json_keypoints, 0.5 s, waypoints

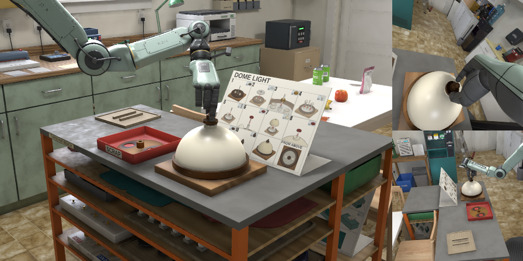R 651 -156 201, 0 0 -100, -23 -97 0, 21, tips 20 28 148, 21 84 150, 8 53 82, -13 48 74. Base. Camera 147 -1456 606, 32 90 -31, 94 -33 -1
{"arm": {"points": [651.4, -156.8, 321.4, 656.0, -136.4, 201.5, 646.6, -176.5, 201.4], "thumb": [19.7, 28.1, 148.2], "index": [20.5, 84.0, 149.9], "middle": [8.2, 52.9, 82.1], "ring": [-13.3, 48.5, 73.8]}, "base": [0.0, 0.0, 0.000]}

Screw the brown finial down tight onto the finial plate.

{"arm": {"points": [652.7, -157.4, 320.9, 643.7, -137.0, 200.8, 661.6, -178.1, 200.9], "thumb": [19.8, 25.9, 149.1], "index": [20.0, 87.0, 149.9], "middle": [8.2, 52.7, 89.3], "ring": [-13.3, 48.5, 79.2]}, "base": [0.1, 0.0, 0.000]}
